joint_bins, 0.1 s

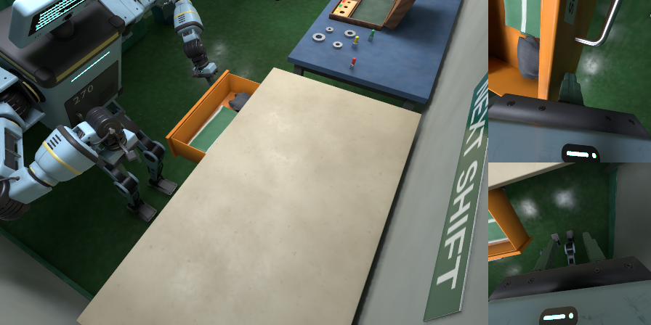R joints 109 45 -75 122 88 -100 76, 427 -182 929, 1 0 -100, 0 -100 0, 50. L joints 76 96 -93 133 34 -42 -27, 327 429 742, 38 1 -92, -92 0 -38, 0. Torso joints 387. Base. Camera 1056 -453 1730, -32 47 -82, 87 50 -5

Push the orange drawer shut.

128 128 128 129 128 128 128 116 128 122 130 122 115 131 138 1 128 128 128 128
